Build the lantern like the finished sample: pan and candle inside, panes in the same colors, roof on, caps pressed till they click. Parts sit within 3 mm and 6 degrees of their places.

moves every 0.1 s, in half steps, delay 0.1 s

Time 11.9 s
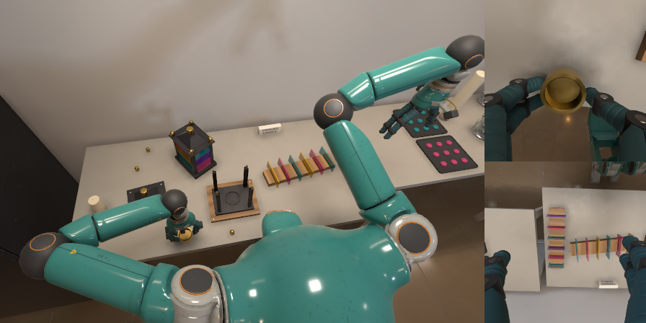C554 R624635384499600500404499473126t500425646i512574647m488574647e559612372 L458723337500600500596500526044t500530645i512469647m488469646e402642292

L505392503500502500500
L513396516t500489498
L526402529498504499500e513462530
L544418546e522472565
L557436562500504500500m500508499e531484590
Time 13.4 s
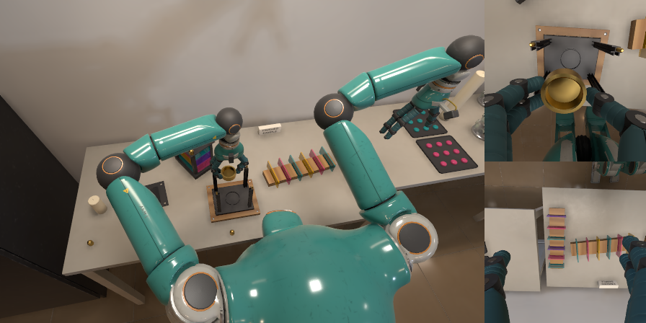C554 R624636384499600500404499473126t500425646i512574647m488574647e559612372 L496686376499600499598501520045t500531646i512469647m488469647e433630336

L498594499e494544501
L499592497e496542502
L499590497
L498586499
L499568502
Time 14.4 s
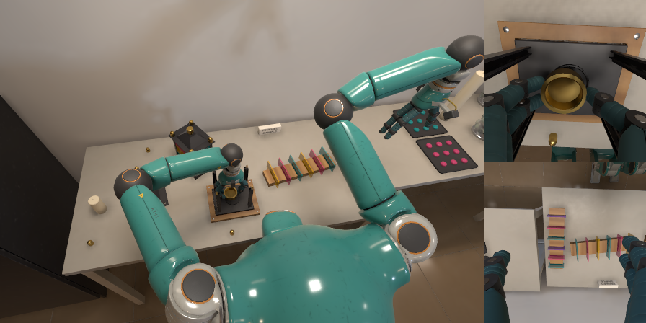C554 R624635384499600500404499473126t500425646i512574647m488574647e559612372 L497721377499600500598500519045t500531646i512469647m488469647e434649338

L506508499
L509516497
L511522495
L508520496
L504520498
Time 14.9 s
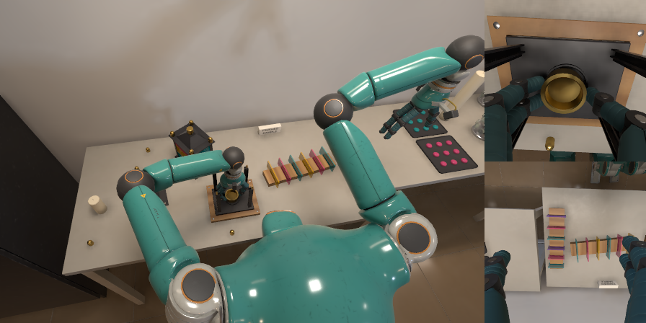C554 R624636384499600500404499473126t500425646i512574647m488574647e559612372 L498725376500600500598500519045t500531646i512469647m488469647e435651339

L502516501501500503500
L500512500
L500506500500500500500
hold
hold
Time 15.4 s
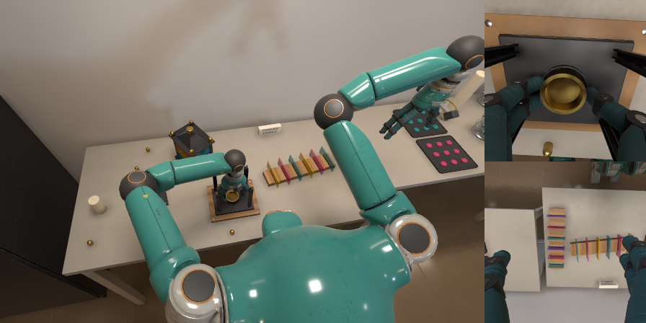C554 R624636384499600500404499473126t500425646i512574647m488574647e559612372 L499727376499600501598501519044t500530645i512468647m488469647e436653339

R499514512500492500500t500504500i500496500m500496500e493494493 L498504499t500494499i500506499m500506499
R500530522500484500500t500512500i500488500m500488500e487488487 L498500499t500498500i500502500m500502500
R499546533500476500500e485484483 Lt500501500i500499500m500499500
R498558542500468500500t500510499i500490499m500490499e487482484 L500498500t500502500i500498500m500498500
R498564547500464500500t500507499i500490499m500490499e492490490 L500480500t500503500i500496500m500496500
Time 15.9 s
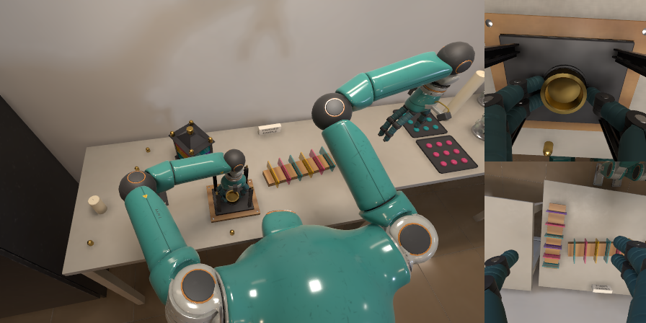C554 R624643390499600500408499460109t500436646i512562647m488562647e557610370 L498727376499600501598501519047t500532646i512468647m488468647e436653339

R497566548501464498500t500506500i500489500m500489500e498510503 L498458499t500504500i500495500m500495500
R498566549503464499500t500506500i500488500m500488500e499522512 L484438499t500506500
R500570548500464500500t500506500i500487500m500487500e503532517 L467438492500498500500
R500570548500464500500t500507500i500488500m500488500 L436454484
R498566547503464499500t500508500i500488500m500488500 L411472479500498500500
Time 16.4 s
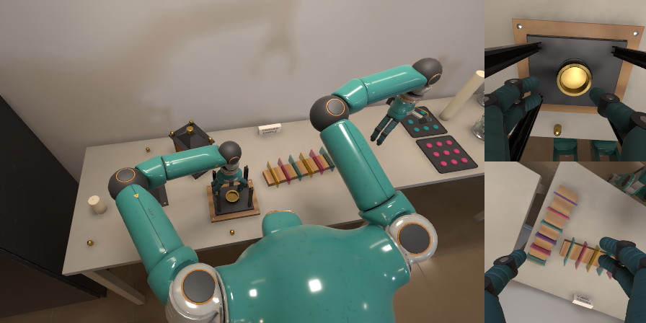C554 R624661403499600499427499431082t500446645i512545646m488545646e557613371 L493714375499600501598501520058t500538646i512463647m488463647e432646337

R498570547500464500500t500509500i500488500m500488500 L398492473
R497566548500464500500t500509500i500488500m500488500 L397488475498498499500
R498568549502464501500t500509500i500488500m500488500 L398488476
R500568548503462499500t500509500i500488500m500488500 L398488476
R500568548503464499500t500512500i500488500m500488500 L398488476500498500500
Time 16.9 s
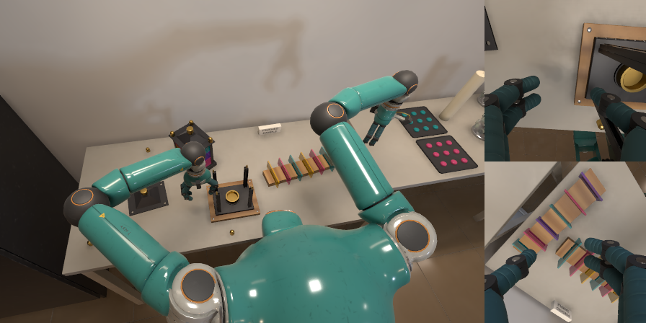C554 R623680416499600499454499411053t500458646i512528647m488528647e560622376 L466711369499600501598501521059t500538646i512463647m488463647e415641319

R500568548501464498500t500512500i500489500m500489500e517546518 L397486477
R500568548500464500500t500512500i500495500m500495500e519548518 L398488480498498499500
R498568549500464500500t500512500i500496500m500496500 L396488483
R498566549502464501500t500512500 L395486488499498502500e483478443
R498568547502464501500t500503499i500496499m500496499 L394488490e489478455
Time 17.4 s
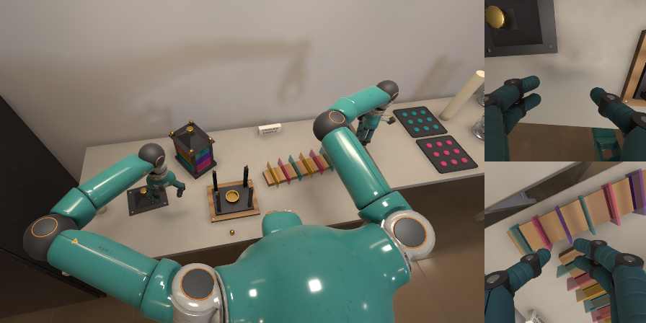C554 R623698429500600499487499401024t500476646i512517647m488517647e566634381 L438707364500600500597500522059t500538646i512463647m488463647e405636299

R498566547503464499500t500511495i500489496m500489496 L396488493500498500500
R500560543503468499500t500503499i500498499m500498499 L397488496500498500500
R499548533501474498500t500511497i500494498m500494498 L395488500500498500500
R499532523500482500500t500514495i500492497m500492497 L395486502500498500500
R499516512t500496502i500504502m500504502 L395486502
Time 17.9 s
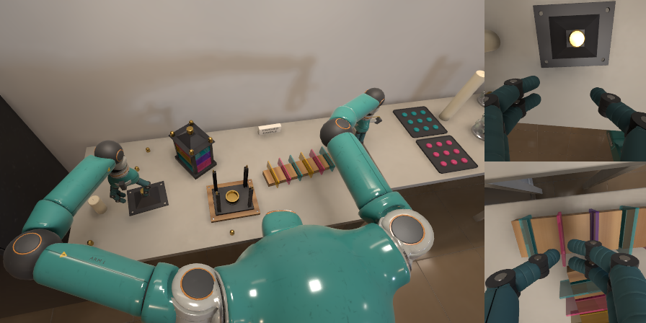C554 R623714440500600499516499401005t500487643i512510644m488510644e574644384 L410704363500600500597500524059t500538646i512463647m488463647e403633290

R499504504502498501500t500493504i500507503m500507503 L395488502499498502500
R500500500 L395488502
L396488505502498501500
L400490506502498501500
L408496504
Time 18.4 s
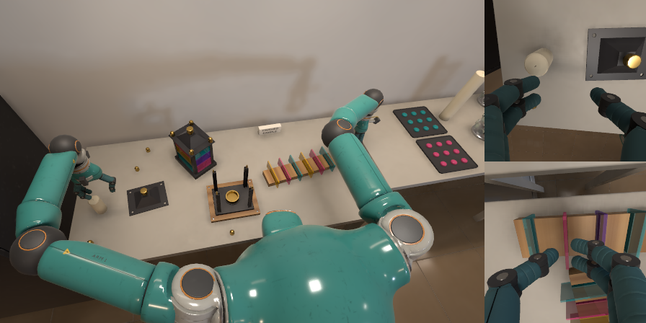C554 R623715441500600500518500402014t500483646i512515647m488515647e576645384 L382701365501600500597499526059t500538646i512463647m488463647e403635292

L440512503499498502500
L470526502
L488522499
hold
hold
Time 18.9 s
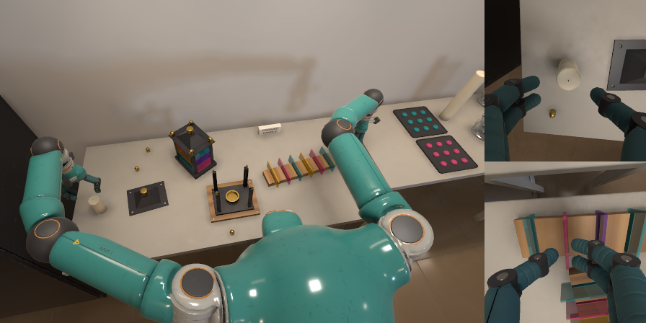C554 R623715441500600500518500402014t500483646i512515647m488515647e576646384 L370704365500600500596500527059t500538646i512463647m488463647e405639299

hold
L507514500t500496500i500504500m500504500
L516530498m500503499
L511538498t500486497i500511498m500511498
L503540499t500497500i500503500m500503500
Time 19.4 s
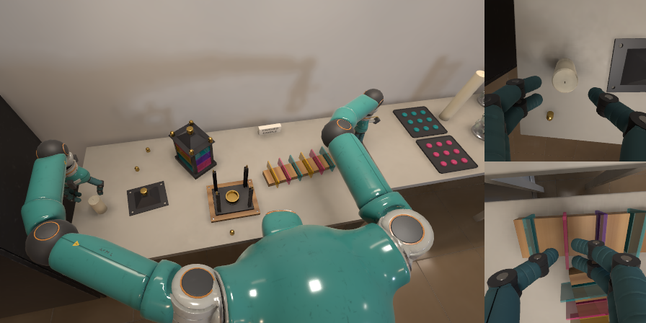C554 R623715441500600500518500402014t500483646i512515647m488515647e576645384 L372708365500600500596500527052t500535646i512466647m488466646e404640298

L500542500t500488498i500510499m500510499
L500540500t500505501i500497501m500497501
L500536500
L500530500t500507501
L500518500
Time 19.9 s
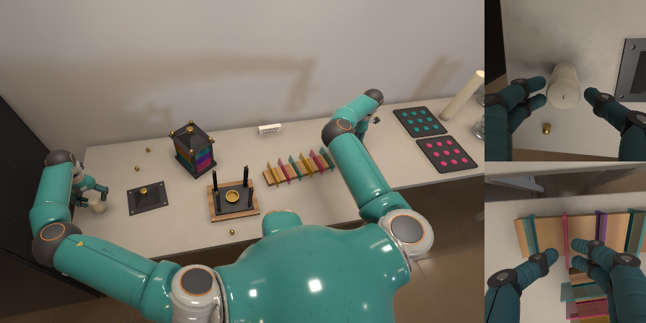C554 R623715441500600500518500402014t500483646i512515647m488515647e576645384 L372719365500600500596500527046t500532645i512469647m488469646e405645299

hold
hold
R501520498 Lt500496500i500505500m500504500
R502538497 L500500500t500495500m500505500
R502546497 Li500506500m500505500
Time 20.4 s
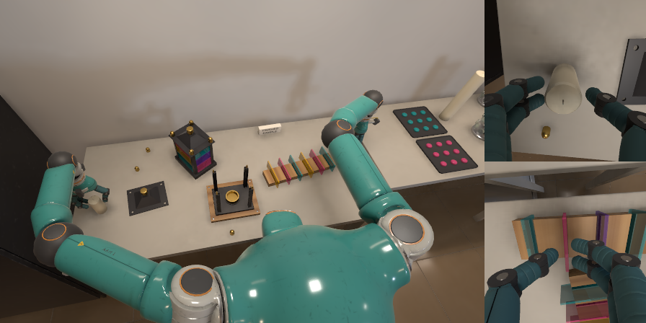C554 R623717441500600500518500402014t500483646i512515647m488515647e576646384 L372720365500600500596500527046t500532645i512469647m488469647e405646299

R500538500 L501500503t500495500i500506500m500505500
R498524499 Lt500495500i500505500m500505500
L500500500m500504500
Lt500495499i500505499m500504499
L500496500t500487496i500511496m500509497
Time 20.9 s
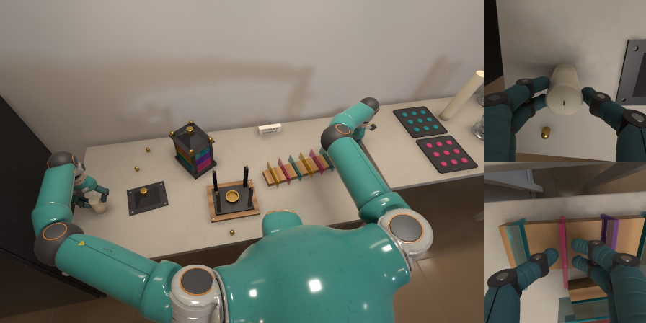C554 R623724440500600500518500402014t500483646i512515647m488515647e576651384 L372720365500600500596500527035t500526646i512475647m488475647e405646299

L503480499t500483494i500514495m500512496
L512464501t500485495i500512496m500511497
L542460499t500484495i500513497m500511497e493464474
L574464497500502500500m500512497
L592466496
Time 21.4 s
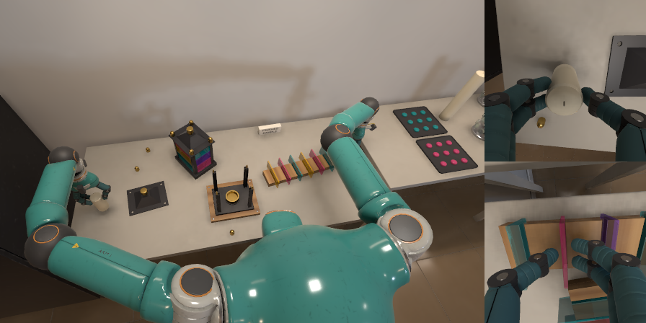C554 R623724440500600500518500402014t500483646i512515647m488515647e576651384 L378713365500600500596500527031t500525645i512476646m488476646e404642296

L598466498
L600468497t500486495i500512496m500511497
L600466497501502498500t500487496m500510498
L600466497i500511497m500509498
L599466496498502499500t500488496
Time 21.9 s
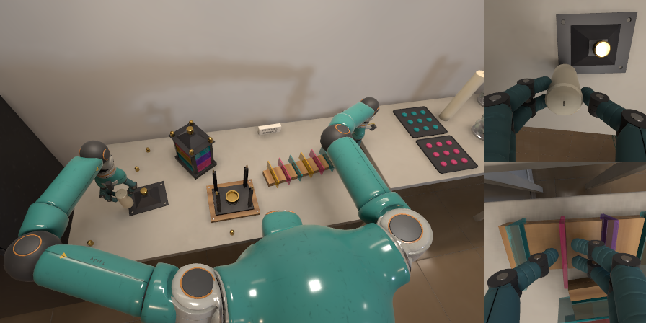C554 R623724440500600500518500402014t500483646i512515647m488515647e576651384 L405704363499600501597501525032t500525645i512476647m488476646e403634289

L599466499498502499500
L600466502i500510497e507484519
L600466504500502500500e510482528
L599466506
L599466510501502498500t500489497
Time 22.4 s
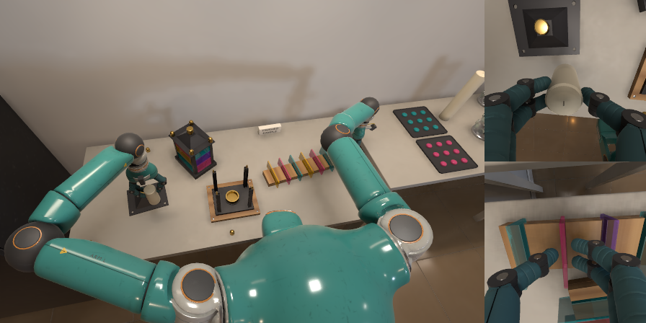C554 R623724440500600500518500402014t500483646i512515647m488515647e576651384 L432695363499600501597501524032t500525645i512476647m488476646e404630292

L597468514499502497500
L597466517498502499500
L599466520m500508498
L597466524500502500500
L597466524e541484568
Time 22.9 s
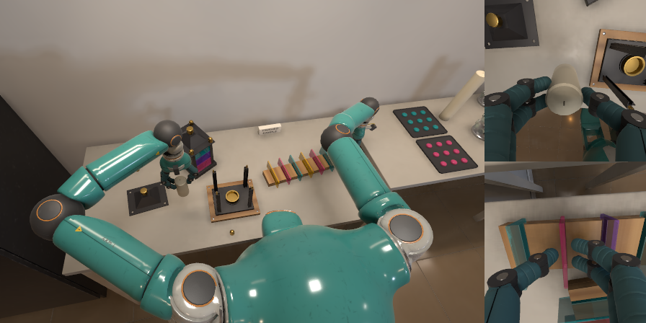C554 R623724440500600500518500402014t500483646i512515647m488515647e576651384 L458686367499600500597501522032t500525645i512476647m488476646e410629307

L597466524500502500500e547482570
L597466524e553480569
L596468525500502500500e557482566
L596464525501502498500e563480561
L594472524501502498500
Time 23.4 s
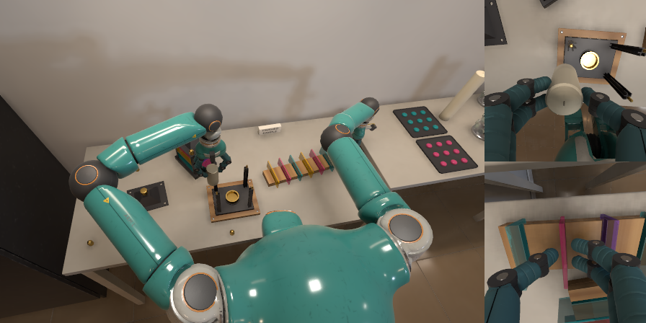C554 R623724440500600500518500402014t500483646i512515647m488515647e576651384 L484677373499600501598501520032t500525645i512476647m488476646e423624326

L587486522
L553530511500502500500
L518570505
L498590499
L496588499
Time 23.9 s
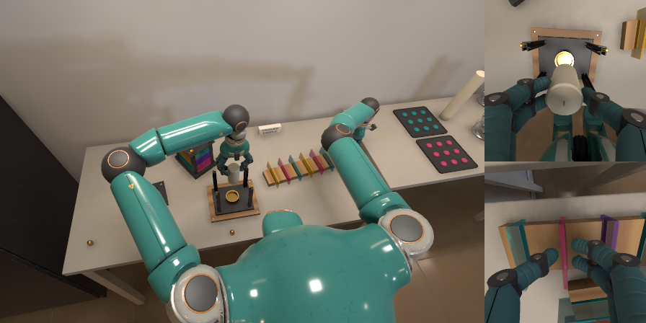C554 R623724440500600500518500402014t500483646i512515647m488515647e577651384 L499684376499600500598501519032t500525645i512476647m488476646e436626337

L498586499
L500582500
L500566500
L500548500
L500524500
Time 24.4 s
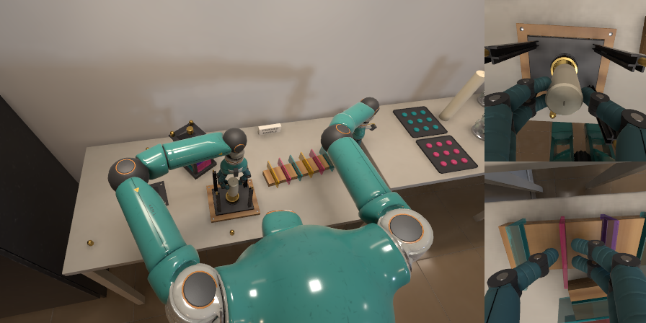C554 R623724440500600500518500402014t500483646i512515647m488515647e577651384 L499704376499600500598501519032t500525645i512476647m488476646e435638338

hold
hold
Rt500505500i500496500m500496500 L497508501
Ri500495500m500495500 L496516499497502501500
R502500501t500505500i500495500m500495500 L496520499
Rt500505500i500494500m500494500 L500518500500500500500e501502503
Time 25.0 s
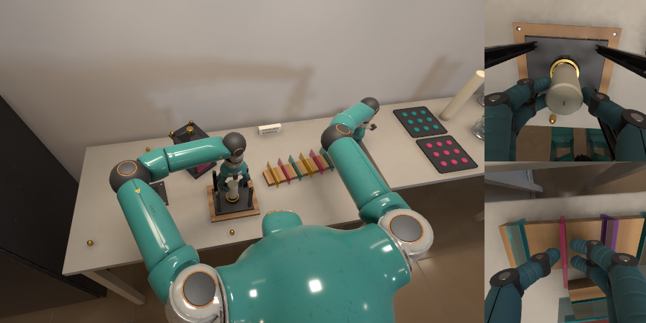C554 R623724440500600500518500402009t500487646i512513647m488513647e577651384 L498708376499600500598501519032t500525645i512476647m488476646e434640339

R500498500t500505500i500495500m500495500 L500520500
R500494500t500503500i500494500m500494500 L500518500
R499478502501498498500t500511495i500492496m500492496 L500516500
R500460500t500521487i500484491m500484491 L500514500
R498438499t500530480i500478486m500478486 L500508500
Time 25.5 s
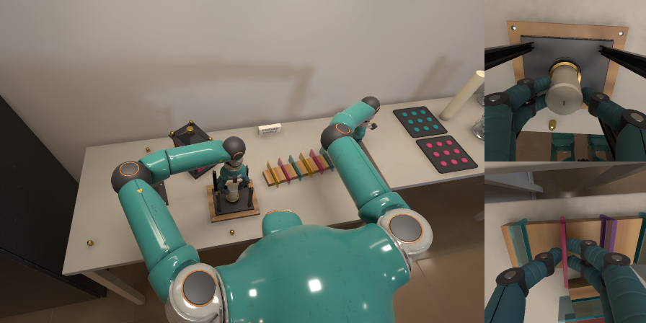C554 R623722440500600500519500402001t500490646i512508648m488508648e576650384 L498713376499600500598501519032t500525645i512476647m488476646e435642339

R498426499t500528482i500478488m500478488
R500434500i500477488m500477488
R502454501
R502476501
hold
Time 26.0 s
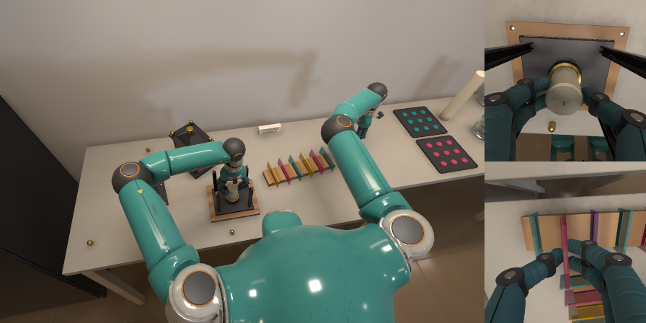C554 R623706440500600500519500402000t500492645i512508646m488508646e574641384 L498714376499600500598501519032t500525645i512476647m488476646e435643339

hold
R498490496 Lt500492498i500507499m500506499
R498482492 L498500499t500497499i500502499m500502499
R498476489 Lt500501500i500499500m500499500
R497474486 L500498500t500502500i500498500m500498500
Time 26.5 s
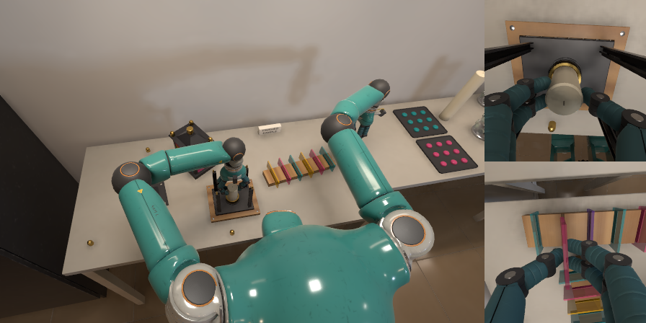C554 R623703439500600500519500402000t500492645i512508646m488508646e573639384 L498714376499600500598501519033t500526645i512475647m488476646e435643339

R498468482 L500480500t500503500i500497500m500497500
R497462479 L500458500t500504500i500496500m500496500
R498456477 L500434500t500505500i500495500m500495500
R497456476 L500416500t500503500
R497456476497500501500 L494406498t500502500
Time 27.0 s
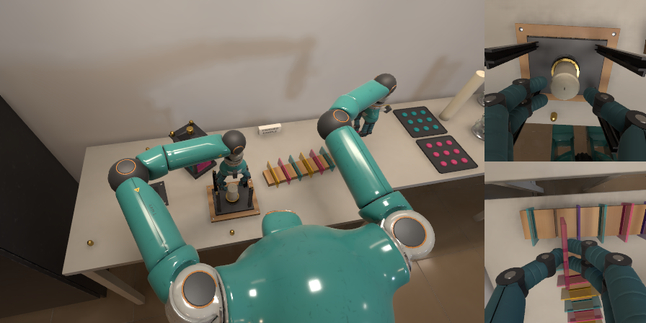C554 R622693434500600501519501402000t500492645i512508646m488508646e569634382 L498703376499600500598501519043t500531645i512470647m488471647e434638339

R497454476 L483410493
R498454474 L452442485
R495454475e486466486 L425480476
R495454475 L409512471
R497452476 L408526468
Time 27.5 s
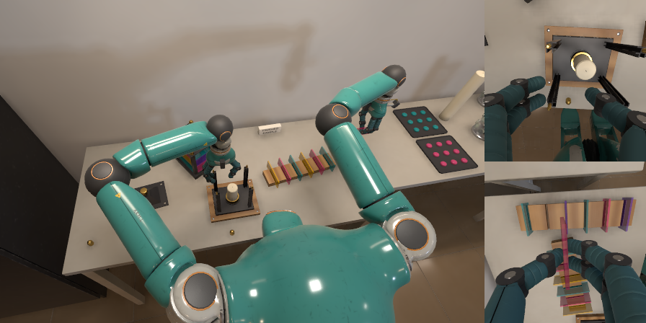C554 R621680427500600500519500402000t500492645i512508646m488508646e565626379 L486688373499600500598501519046t500532645i512469647m488469647e427629331

R498458477 L412536463
R498458477 L414534460
R498458477 L418532453e449502421
R497460479 L421532445e456498415
R497468483 L426534439e461500411
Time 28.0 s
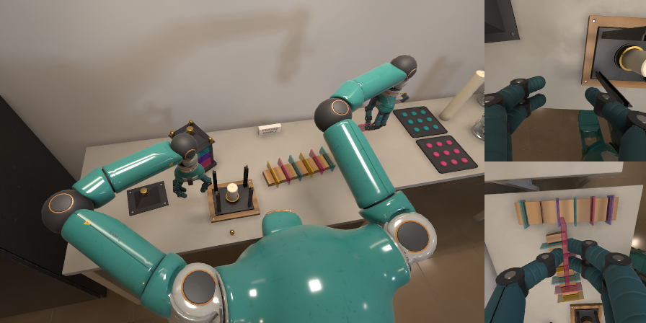C554 R621669421500600500519500402000t500492645i512508646m488508646e562619376 L463697362499600500598501519046t500532645i512469647m488469647e411632312

R499474487 L431532435500500500500e467496409
R499484490 L436532434498500499500
R498484492 L443528441
R499490494 L456522454
L471514468
